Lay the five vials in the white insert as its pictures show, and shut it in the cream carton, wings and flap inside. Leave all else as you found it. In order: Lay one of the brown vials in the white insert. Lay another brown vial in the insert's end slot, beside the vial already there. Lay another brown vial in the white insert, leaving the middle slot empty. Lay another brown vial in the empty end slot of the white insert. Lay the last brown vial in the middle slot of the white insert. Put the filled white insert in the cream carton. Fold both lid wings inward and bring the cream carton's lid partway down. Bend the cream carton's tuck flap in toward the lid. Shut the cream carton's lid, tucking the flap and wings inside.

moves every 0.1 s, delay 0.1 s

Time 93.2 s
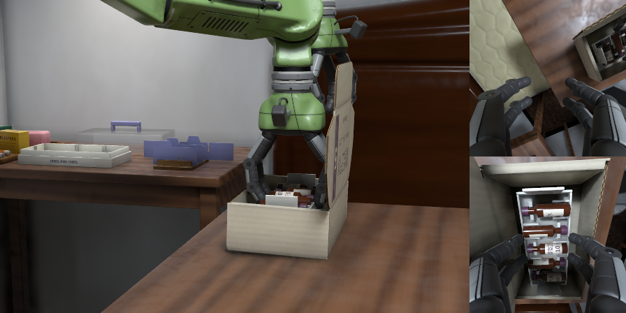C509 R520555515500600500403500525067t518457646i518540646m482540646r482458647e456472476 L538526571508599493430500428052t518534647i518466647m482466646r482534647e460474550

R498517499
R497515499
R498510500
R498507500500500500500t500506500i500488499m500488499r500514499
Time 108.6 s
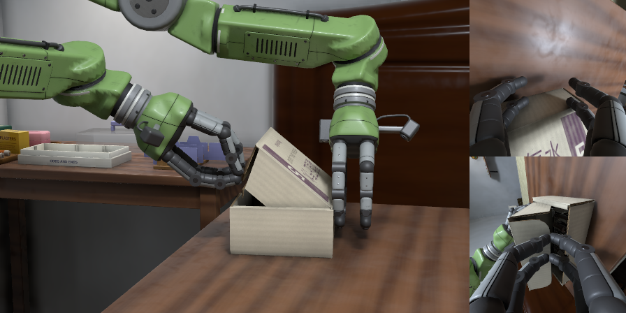C509 R499541507585553505447584509000t518497645i518510648m482509646r482495646e402491442 L540556502493590457485456411064t518540647i518460646m482461646r482540647e469482536

R490490501503500520500t500476501i500522499m500522500r500475500
R490485502505500528500t500479500m500514500
R491484502506500532500t501484499 Lm500501501
R493482502506500535500i500502500m500502500r500498500
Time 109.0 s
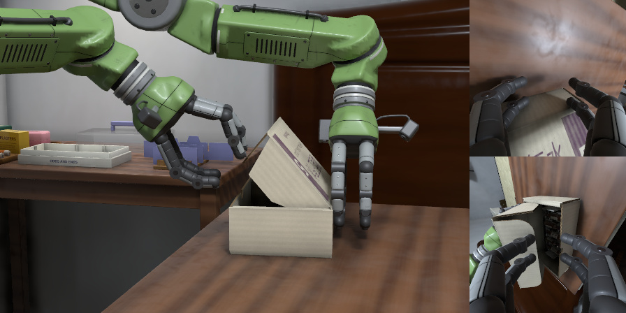C509 R495538508566574508425565513046t518468646i518531646m482531647r482469646e404485445 L539556502493590457485456411064t518540647i518460646m482461646r482540647e469482536

R494481502506499535500t500493500
R496476502506499533500t500497501 Lm500500499
R497474501506499529500t500499501
R501479500504500519500t500501501 Lm500499500
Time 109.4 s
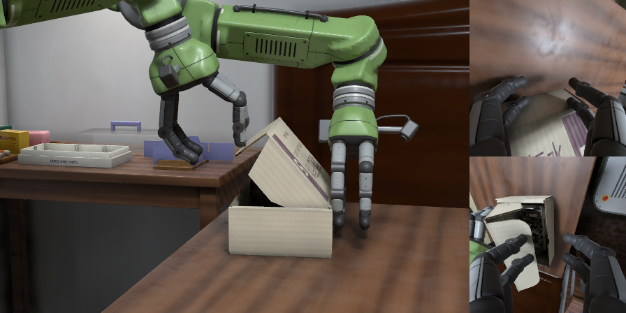C509 R492532508531594514406529516055t519461646i518532646m482532647r482468646e412479451 L539557502493590457485456411064t518540647i518460646m482462647r482541647e469482536

R505487499t500502501
R511490497t500503501 Lm500499500
R516489496500499501500t500503501 Lr500500499
R518489496500499502500t500503500
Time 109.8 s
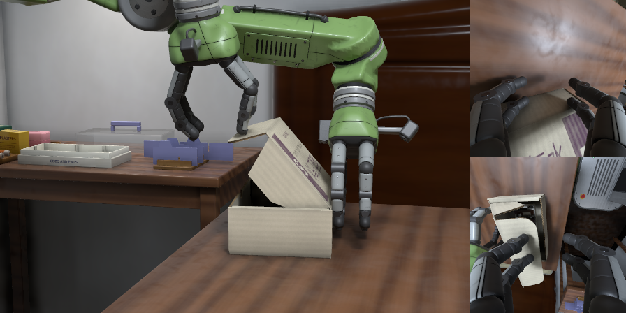C509 R494525508515597517402513516052t519464647i518532646m482532647r482468646e420475455 L539557502493590457485456411064t518540647i518460646m482461647r482541647e469482536

R520491496501500504500t500503500
R521493496501500506500 Lm500499500r500499500
R521495496501500508500 Lr500499501
R517496497501500508500
